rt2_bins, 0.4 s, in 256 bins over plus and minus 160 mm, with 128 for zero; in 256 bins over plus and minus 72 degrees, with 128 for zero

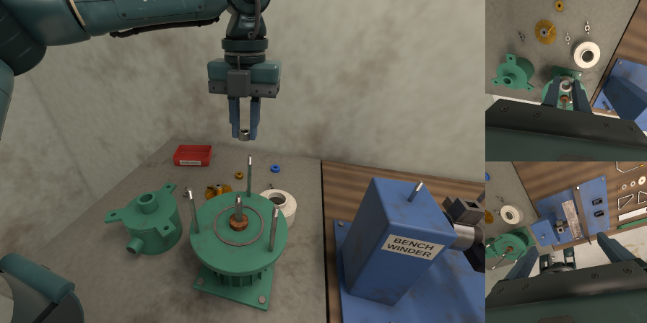R 423 -201 381, 0 0 -100, 0 -100 0, 110. L 449 158 240, 0 0 -100, 10 -99 0, 23. Base. Head 21 34. Camera 112 32 418, 77 30 -57, 36 -93 0

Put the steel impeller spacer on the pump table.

0 128 128 128 128 128 128 0 182 144 80 128 128 128 255 128 128 128 128 128
